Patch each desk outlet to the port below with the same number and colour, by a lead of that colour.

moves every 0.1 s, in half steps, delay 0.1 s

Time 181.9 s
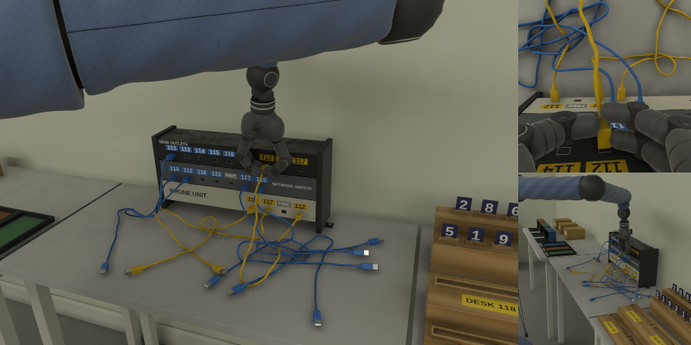C523 R498611509497599515409491540003t500484658i515504660m485516661e543504399

R501496511500496500500
R502496514
R502496514
R504496514499498498500
R506496517
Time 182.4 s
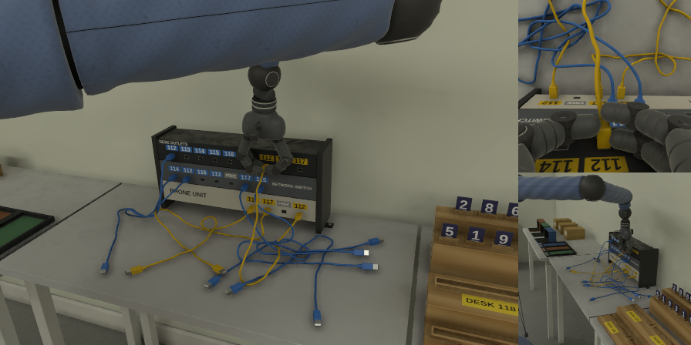C523 R498611510496599514408491537003t500484658i515505660m485515661e542504400

R507496519500500500500
R507496521
R509494524
R510494526
hold
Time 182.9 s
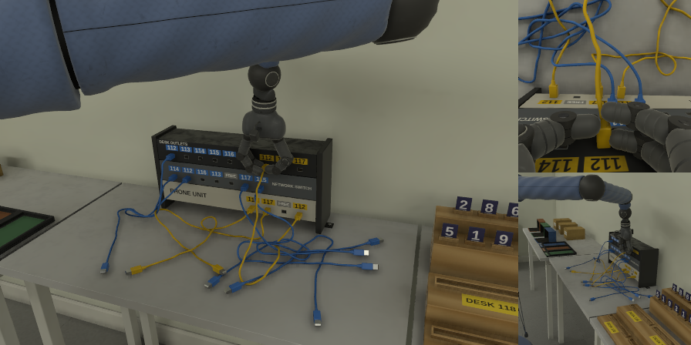C523 R498611511496599514408491537003t500484658i515505660m485515661e542504401

hold
R505494511
R500494500
R498494496
R498494496
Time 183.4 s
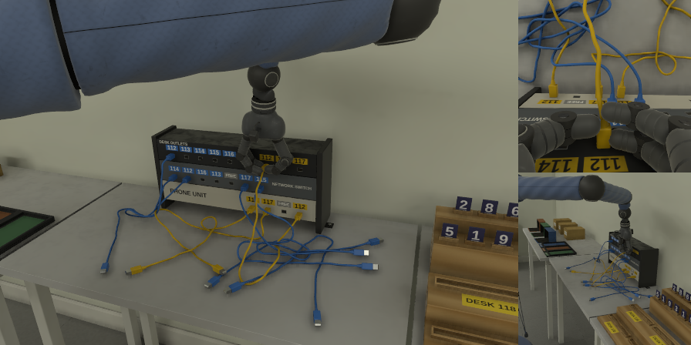C523 R498611510496599515408491537003t500484658i515505660m485515661e542504400

hold
hold
Rt500518488i500485489m500482489
Rt500509494i500497495m500491494
R500496500t500497500i500511499m500502498
Rt500493501i500515500m500506499
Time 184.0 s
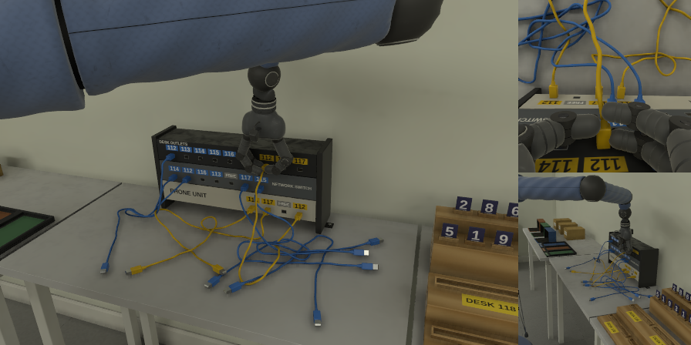C523 R498611510496599514408491537005t500484658i515507660m485516661e542504400

Rt500492501i500514499m500505499
R497492497i500509500m500504499
R492476486t500498500i500503500m500502500e504488489
R485458472t500498500i500502500m500502500e509480476
R473444446500502500500t500499500e511480466
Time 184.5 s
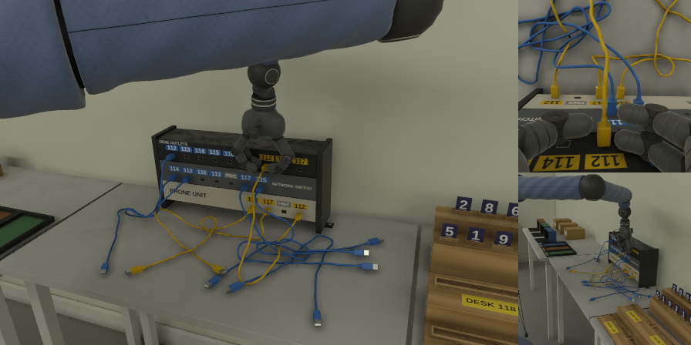C523 R498608509496599514408491537023t500476658i515522660m485522660e543503399

R462444432500506500500t500498500i500502500m500502500e515480456
R453462431497520499500e508466470
R446484441497538499500e497456493
R441502448496554500500e493460508
R436514446496564500500e492480517
